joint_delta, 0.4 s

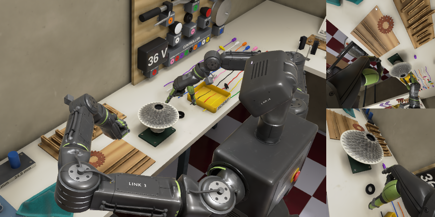R joints 86 70 -92 103 93 -48 -8, 494 -287 79, 0 1 -100, 77 64 0, 66, tips 17 -7 125, 16 106 124, 6 42 73, -10 39 64, -21 38 58. L joints 110 47 -107 98 139 -62 130, 467 65 225, -3 -98 -21, 11 -21 97, 0, tips 32 -78 94, 29 -110 121, 5 -40 64, -10 -37 59, -22 -38 55. Torso joints 372. Base. Camera -211 768 1067, 47 -62 -63, -77 -64 5

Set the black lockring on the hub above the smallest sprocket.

R494499498499496507500486t499512499i500488502m500501502r500501502l500500501 Lt500500500i500500500m500500501r500500500l500501500 B500500500
